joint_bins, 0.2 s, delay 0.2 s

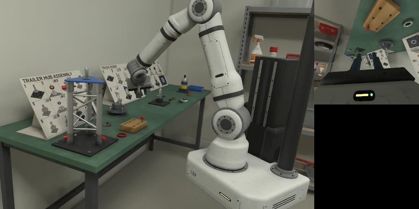R joints 65 16 120 -76 45 106, 137 -527 209, -47 -62 -63, 87 -46 -19, 32. Torso joints 448. Base. Camera 764 584 490, -53 -81 -26, -84 53 7

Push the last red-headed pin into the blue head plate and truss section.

135 145 125 107 124 165 77 128 128 128 128
